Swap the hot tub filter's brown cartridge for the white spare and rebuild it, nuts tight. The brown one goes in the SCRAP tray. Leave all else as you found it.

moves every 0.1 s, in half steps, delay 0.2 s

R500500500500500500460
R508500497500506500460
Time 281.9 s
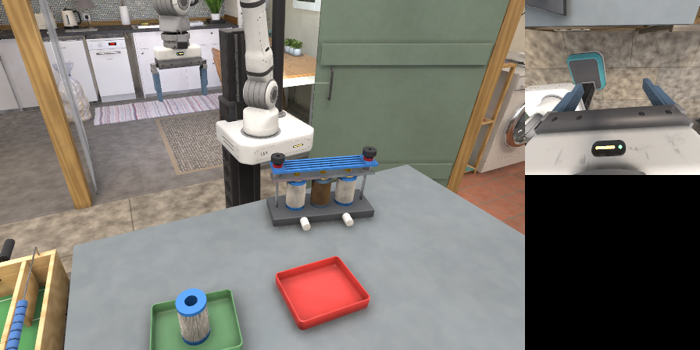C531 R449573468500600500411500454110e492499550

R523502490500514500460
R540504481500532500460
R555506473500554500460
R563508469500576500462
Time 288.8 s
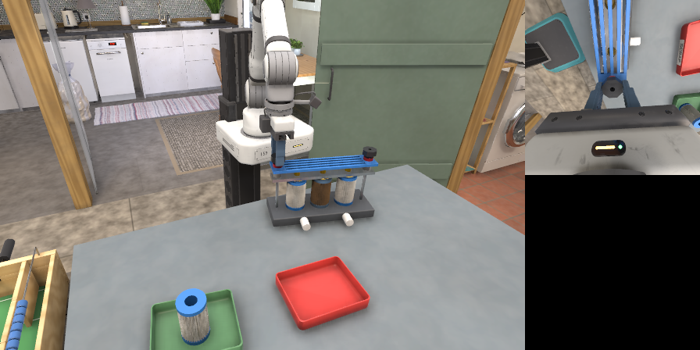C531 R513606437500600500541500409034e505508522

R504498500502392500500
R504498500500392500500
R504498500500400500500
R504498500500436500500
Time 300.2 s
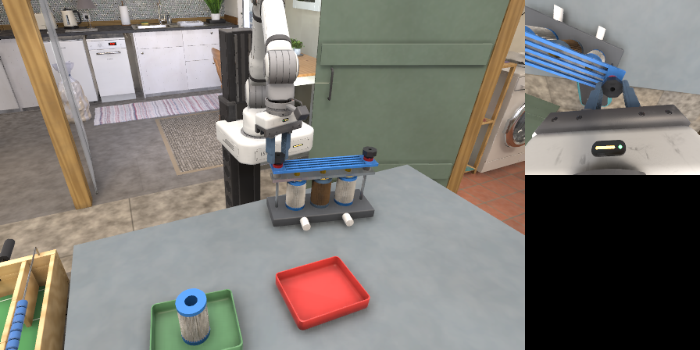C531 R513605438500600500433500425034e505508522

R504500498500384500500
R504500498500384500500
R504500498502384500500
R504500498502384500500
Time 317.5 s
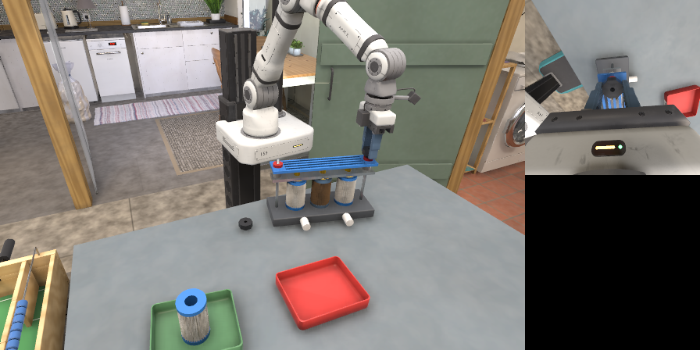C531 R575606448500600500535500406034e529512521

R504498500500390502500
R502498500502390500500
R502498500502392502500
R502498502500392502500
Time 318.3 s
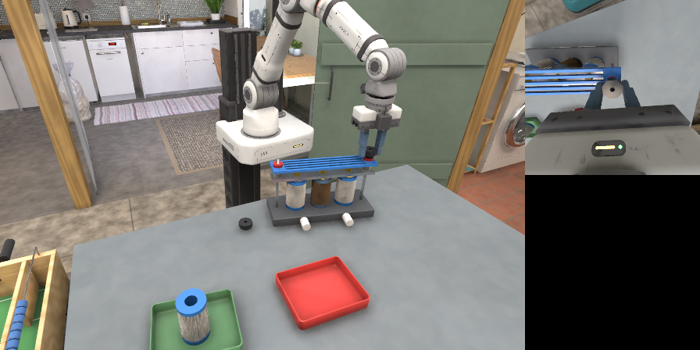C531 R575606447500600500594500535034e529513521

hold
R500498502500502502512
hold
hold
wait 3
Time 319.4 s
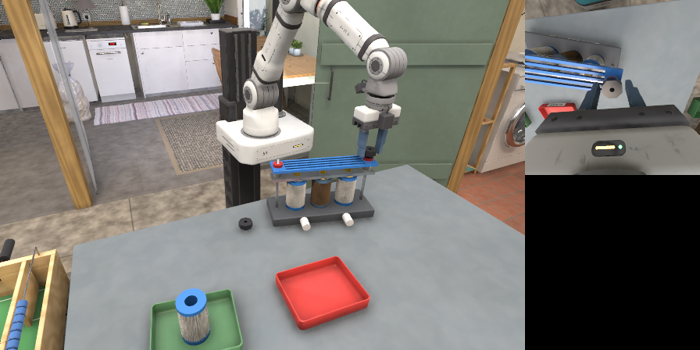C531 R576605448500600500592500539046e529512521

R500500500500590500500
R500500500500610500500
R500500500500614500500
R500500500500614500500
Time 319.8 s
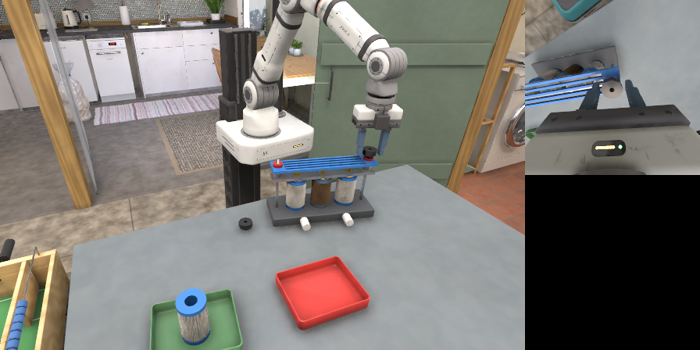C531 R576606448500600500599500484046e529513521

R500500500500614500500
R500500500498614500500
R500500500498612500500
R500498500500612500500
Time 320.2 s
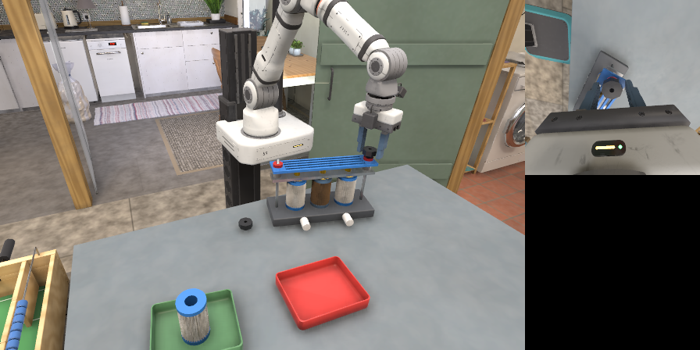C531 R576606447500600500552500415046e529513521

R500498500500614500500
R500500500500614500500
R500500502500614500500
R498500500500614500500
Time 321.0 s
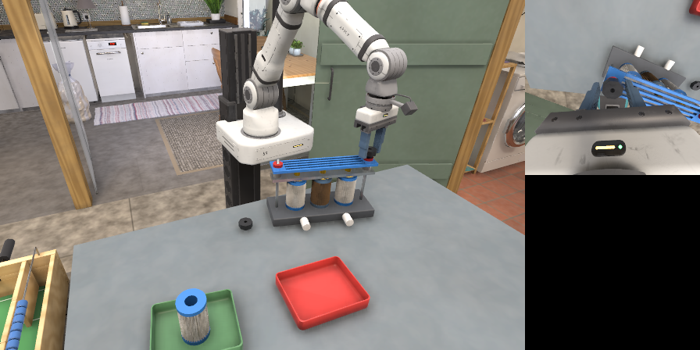C531 R575606447500600500408500460046e529513521

R500498500500614500500
R500500500498614500500
R500500500498614500500
R500500502500612500500
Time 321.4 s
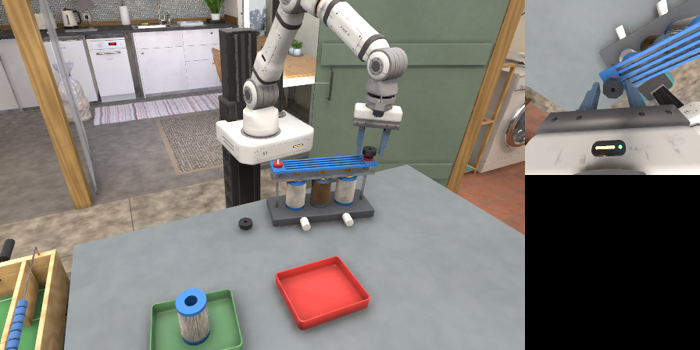C531 R575606447500600500410500544046e529513521

R500500502500606500460
R500500500500566500460
R500498500500524500460
R500498500500504500460
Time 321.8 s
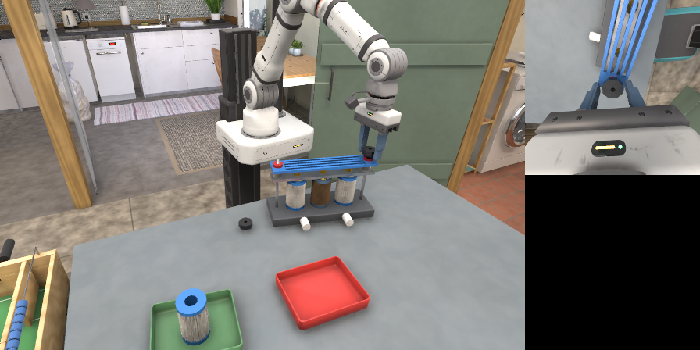C531 R576606448500600500460500592040e529513521

hold
hold
R500500498498490500500
R500500498498452500500
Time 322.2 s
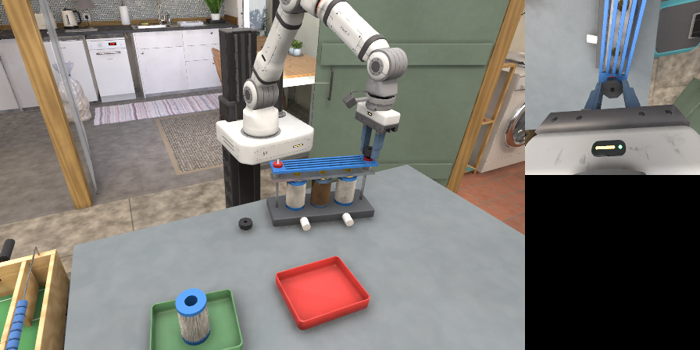C531 R575606448500600501462499592034e529513521

R500500498500410500500
R500498498500390500500
R500498498500386498500
R500498498500384498500
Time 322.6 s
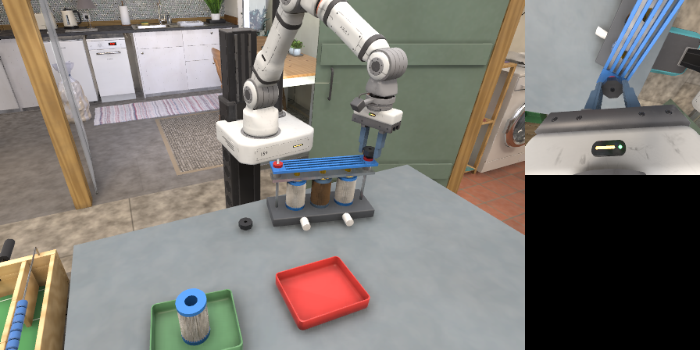C531 R575606448500600500419500558034e529513521

R502498498500384500500
R502500498502386500500
R502500498502386500500
R502500498502384500500
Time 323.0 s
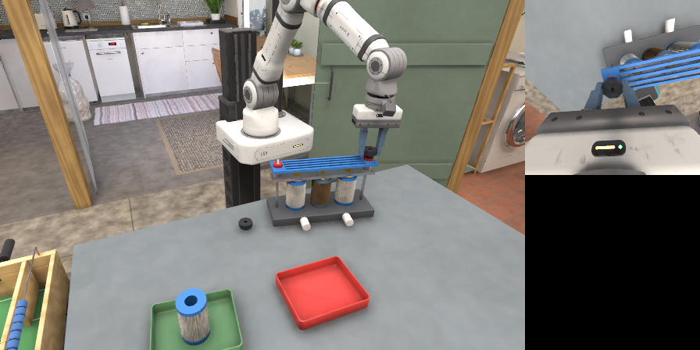C531 R575606448500600500403500476034e529513521

R502500498502384500500
R502500498502386500500
R502500498502386500500
R502500498502384500500
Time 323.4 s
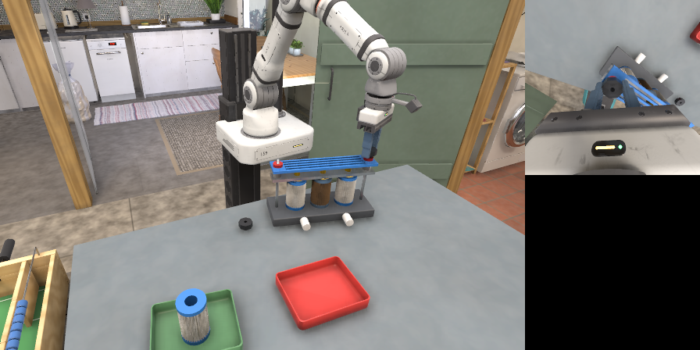C531 R575605448500600500454500411034e529512521

R502500500502384500500
R502500500502386500500
R502500500502386502500
R502498500502384502500
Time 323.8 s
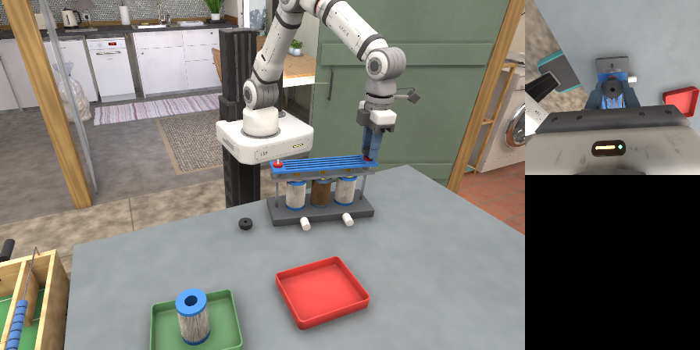C531 R575605447501600499537499407034e528512521

R502498500502384502500
R502498500502386502500
R502498500502386502500
R502500500502384502500
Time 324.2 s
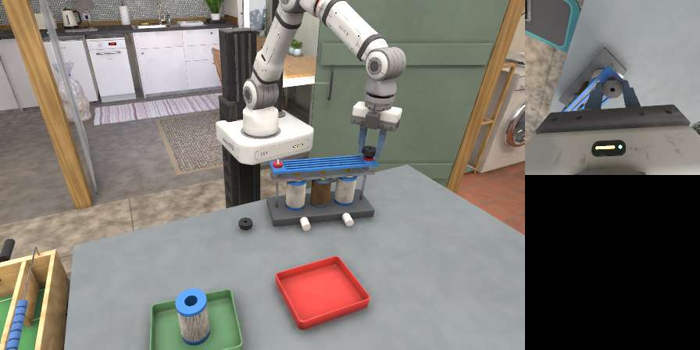C531 R575605447501600499595499467034e528512521

R502500500502392502500
R502500500500434502500
R502500500500476502500
hold
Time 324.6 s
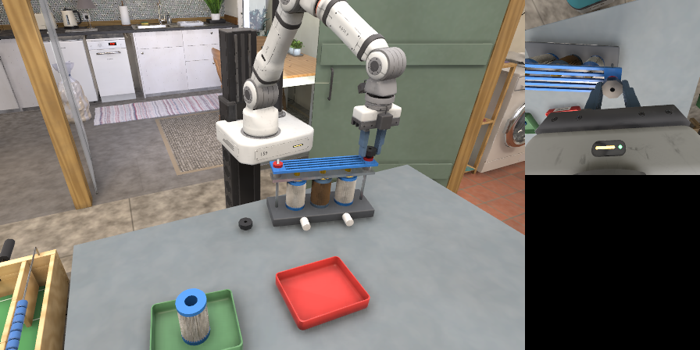C531 R575605447501600500593499537034e529512521

hold
R500500500500500502512
hold
hold
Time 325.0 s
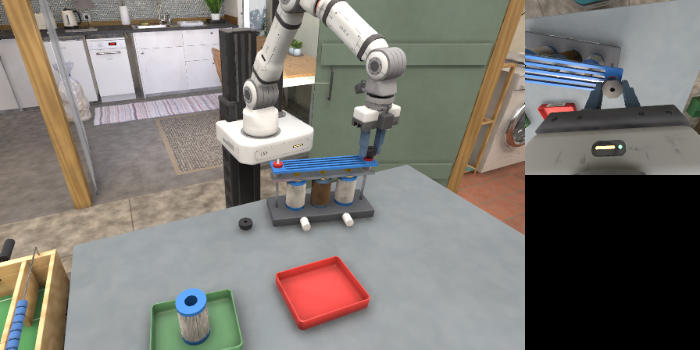C531 R575605447501600500592499539035e529512521

hold
R500498502500508500500
R500500502500548500500
R500500500500590500500
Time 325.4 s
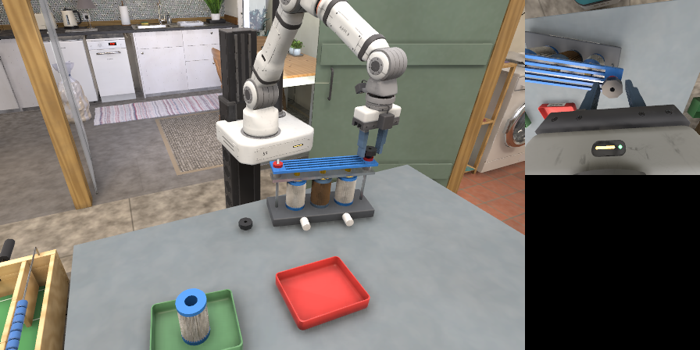C531 R575605447500600500593500537046e529512521

R500500500500608500500
R500500500500612500500
R500498500500614500500
R500498500500614500500
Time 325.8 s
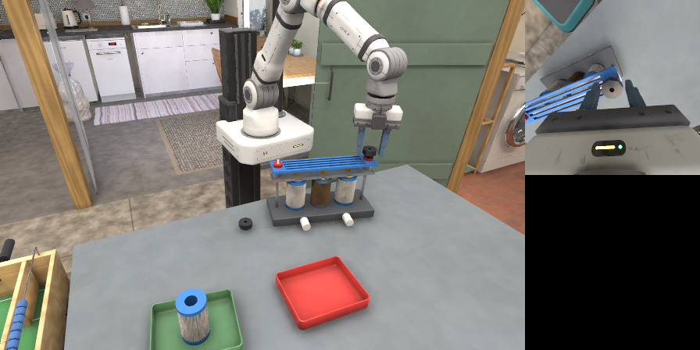C531 R576605447500600500593500464046e529513521

R500500500500614502500
R500500500500614502500
R500500500498614500500
R500500502498614500500
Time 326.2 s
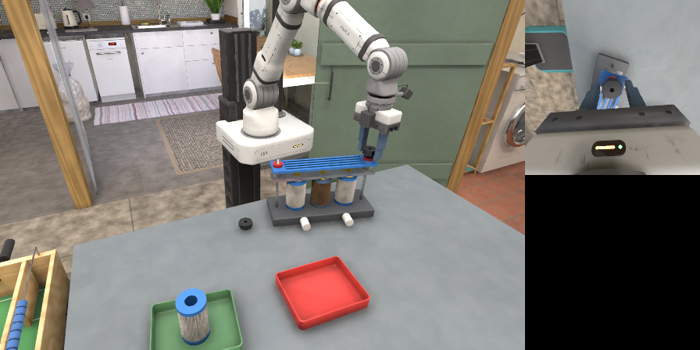C531 R576605447500600500533500406046e529513521

R500500502500614500500
R500500500500614500500
R500500500500614500500
R500498500500614500500
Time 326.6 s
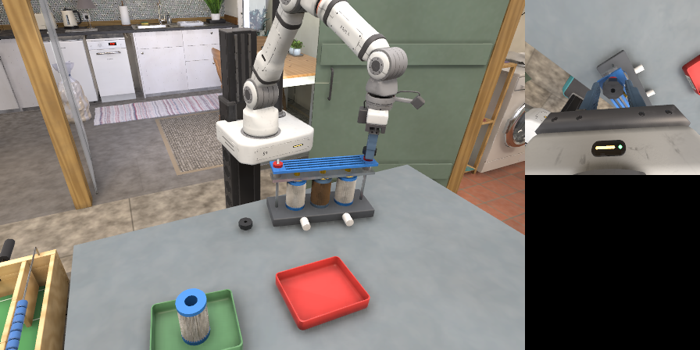C531 R576605447500600500450500413046e529513521

R500498500500614500500
R500500500498614500500
R498500500498614500500
R500500500500614500500
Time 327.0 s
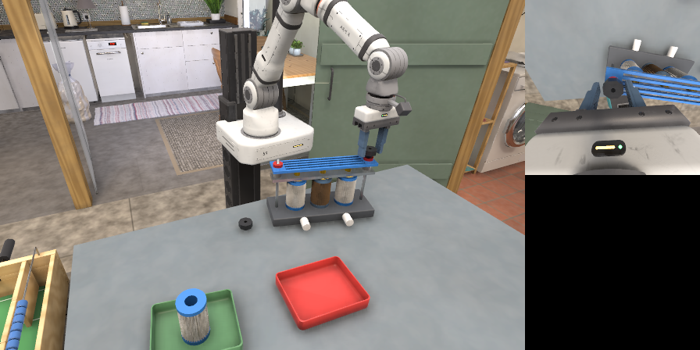C531 R576605447500600500402500481046e529513521

R500500500500614500500
R500500500500612500500
R500498502498612500500
R500498500498606500460
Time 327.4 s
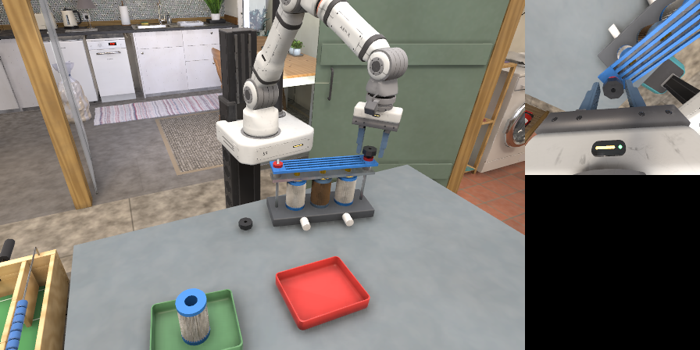C531 R576605447500600500421500561046e529513521

R500500500500566500460
R500500500500524500460
R500500500500504500460
R500500500500500500464
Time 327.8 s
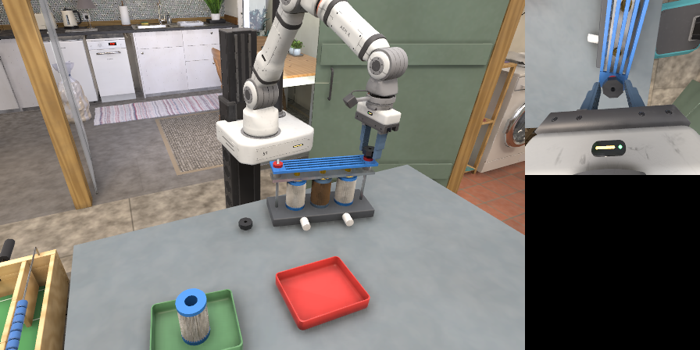C531 R575605448500600500461500592036e529513521

hold
R500500500500492500500
R500500500500452500500
R500500500500408498500
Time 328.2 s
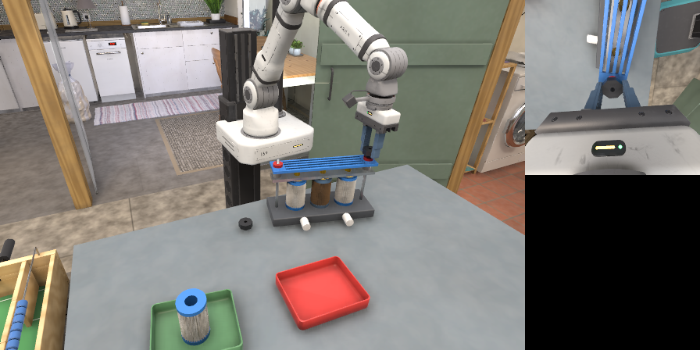C531 R575605448500600500460500591034e529513521

R500500498500390498500
R500498498500388500500
R500498498502386500500
R500498498502386500500
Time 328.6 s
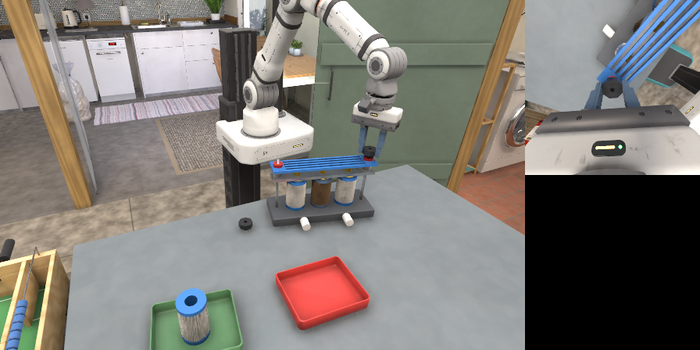C531 R575605448500600500408500539034e529512521

R502500498502386500500
R502500498502386500500
R502500498502386500500
R502500498502386500500
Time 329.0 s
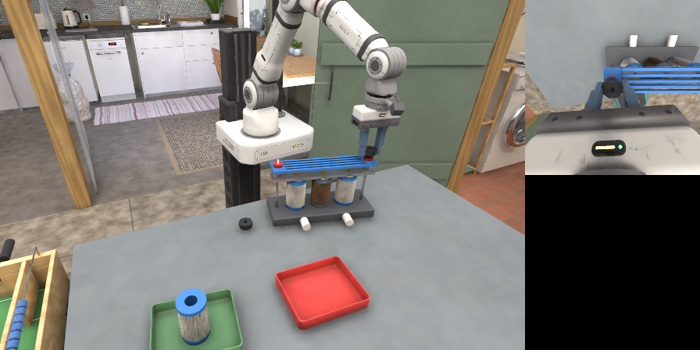C531 R575605448500600499410500456034e529512521

R502500498502386500500
R502500498502386502500
R502500500502386502500
R502500500502386500500
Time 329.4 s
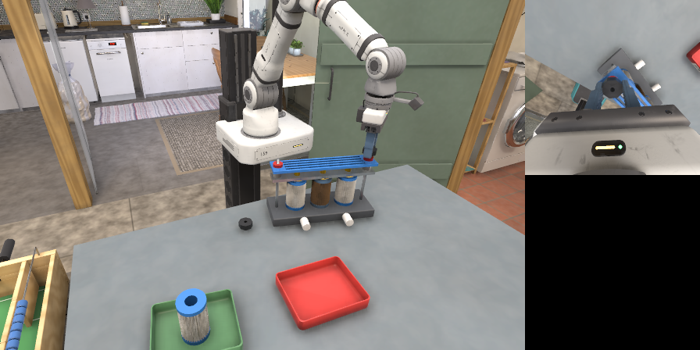C531 R575605448500600500475500403034e529512521

R502500500502386500500
R502500500502386502500
R502500500502386502500
R502498500502386500500
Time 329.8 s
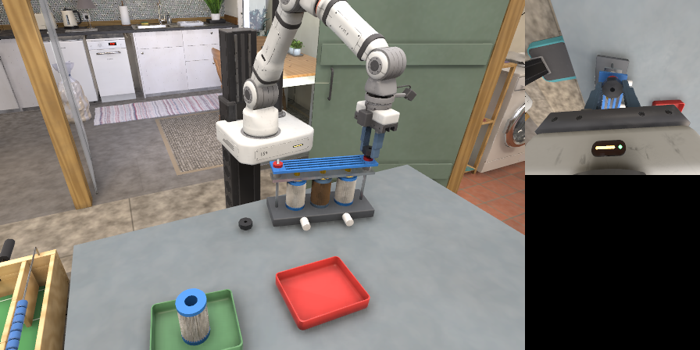C531 R575605447500600500557500418034e529512521

R502498500502386500500
R502498500502386502500
R502500500502386502500
R502500500500394500500
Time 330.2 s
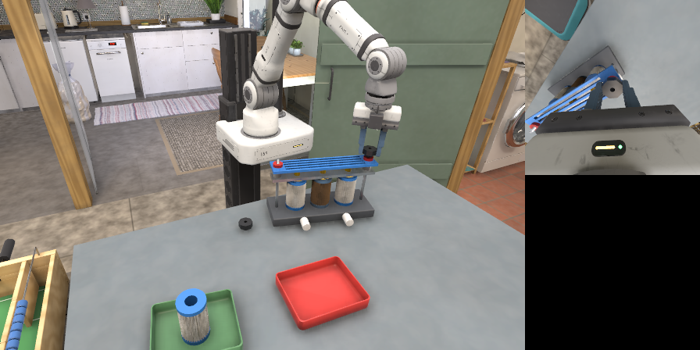C531 R575605447500600500599500489034e529512521

R502500500500434500500
hold
hold
R502500500500500502500
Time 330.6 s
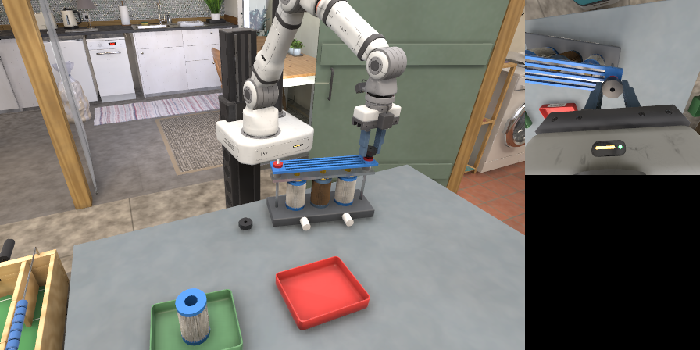C531 R575605447500600500592500539034e529512521

hold
hold
R500500500500500500512
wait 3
R500498502500508500500
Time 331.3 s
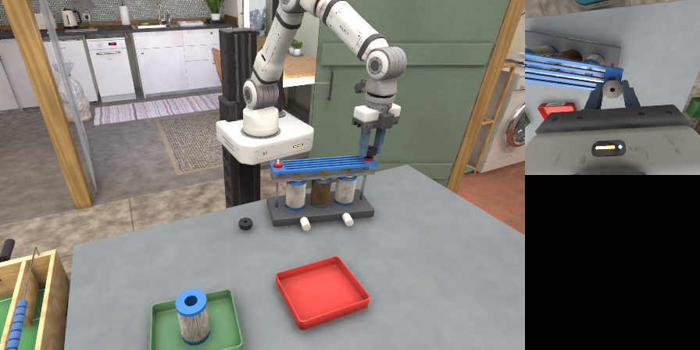C531 R575605447500600500592500539041e529512521

R500498502500548500500
R500500500500590500500
R500500500500608500500
R500500500500612500500
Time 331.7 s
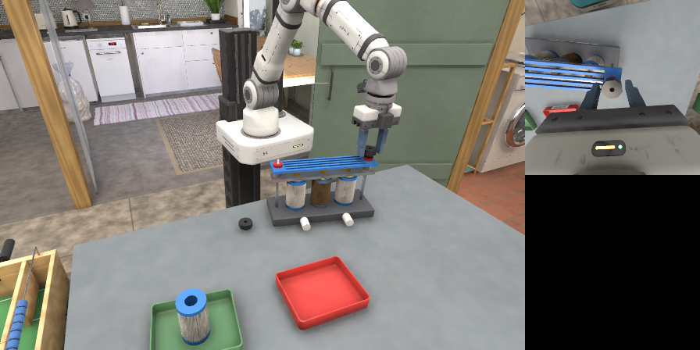C531 R575605448500600500599500516046e529512521

R500500500500612500500
R500500500500612500500
R500500500500614500500
R500498500500614502500
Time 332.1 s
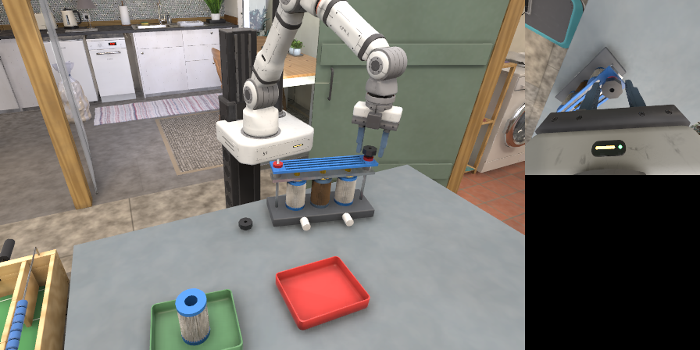C531 R576605447500600500578500437046e529512521

R500498500500612502500
R500500500500612500500
R500500502498612500500
R500500502498612500500
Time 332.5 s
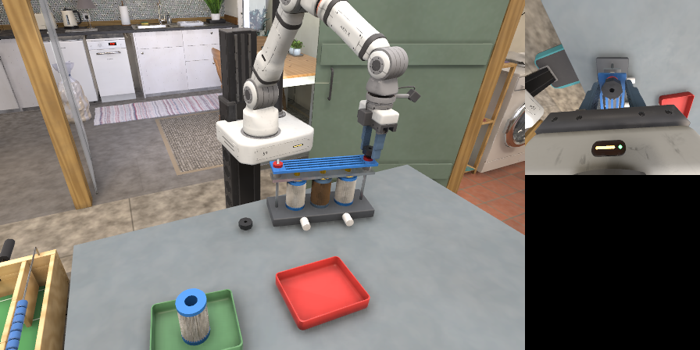C531 R576605447500600500504500400046e529513521

R500500500500612500500
R500500500500612500500
R500500500500612500500
R500498500500612500500
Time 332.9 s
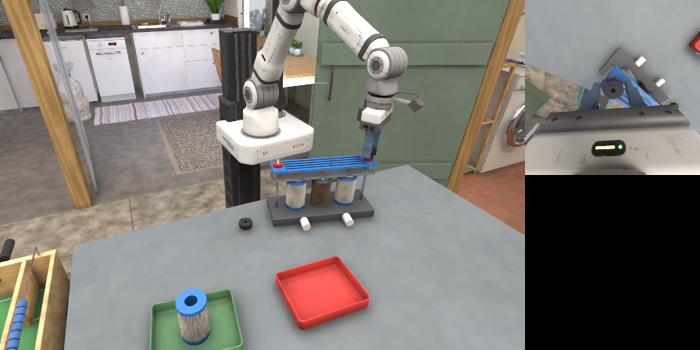C531 R576605447500600500428500431046e529513521

R498500500498612500500
R500500500498612500500
R500498500500612500500
R500500500500612500500
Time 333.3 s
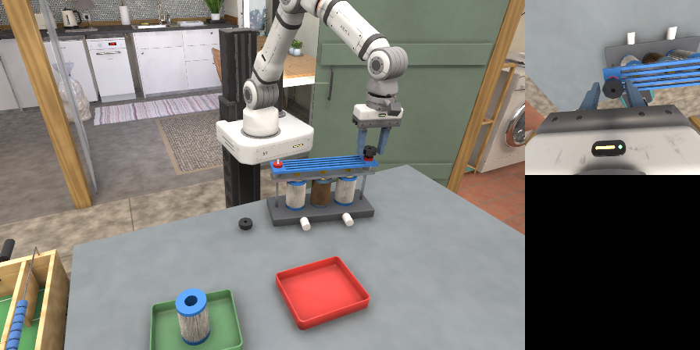C531 R575605447500600500400500508046e529512521

R500500500498612500500
R500500502498612500500
R500498500500612500500
R500500500500612500500
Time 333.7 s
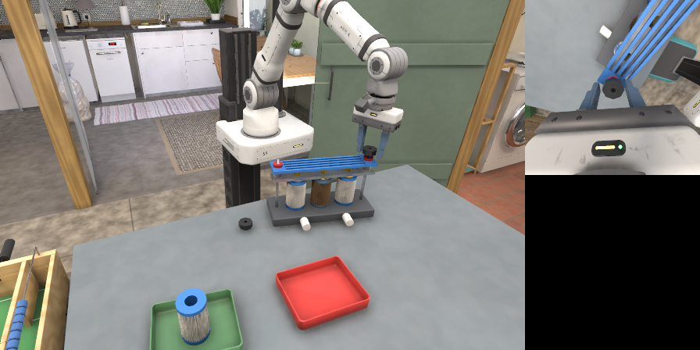C531 R576605447500600500440500580046e529512521

R500500500498612500500
R500500502498606500460
R500498500500566500460
R500500500500524500460
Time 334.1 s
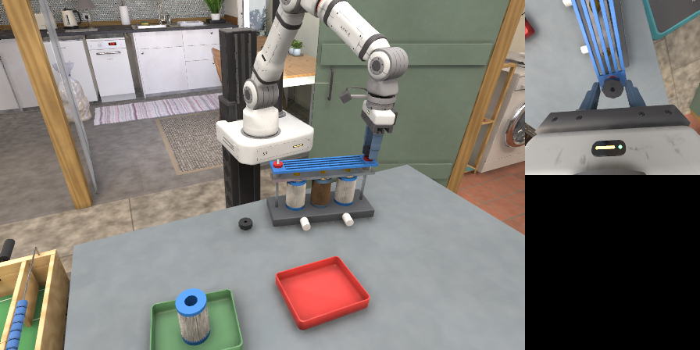C531 R576605448500600500519500598046e529513521

R500500500500504500460
R500500500500498500464
hold
hold
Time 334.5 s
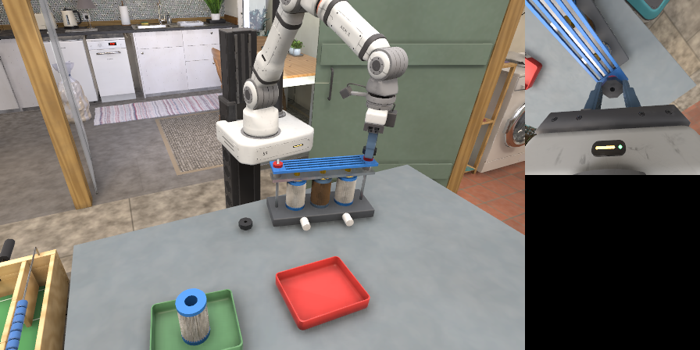C531 R576605447500600500538500592034e529513521

hold
R500498500500454500500
R500498500500406500500
R500498500500388500500
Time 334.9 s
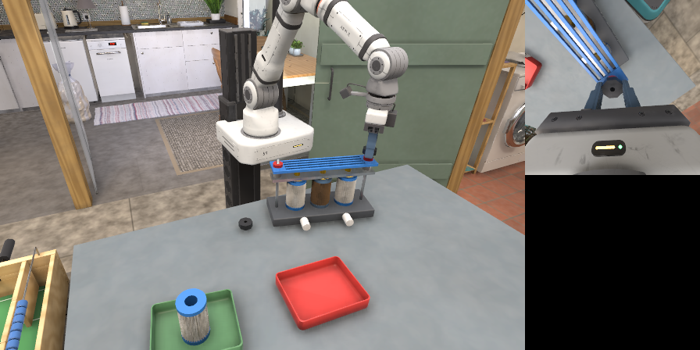C531 R576605447500600500525500597034e529513521

R500498500500388500500
R498498500502388500500
R500498498502388500500
R500498498502388500500
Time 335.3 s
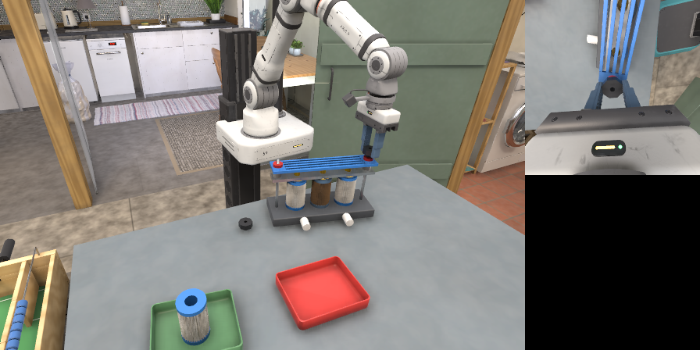C531 R576605448500600500444500583034e529512521

R500498498502388500500
R500500498502388500500
R500500498502388500500
R500500498502388502500
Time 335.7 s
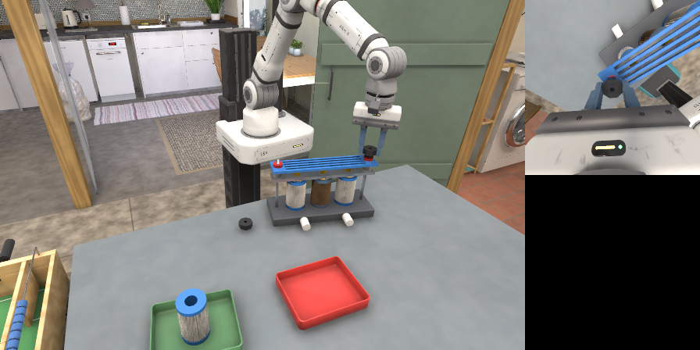C531 R575605448501600500401501514034e528512521

R502500498502386502500
R502500498502386502500
R502498498500388502500
R502498498500388500500
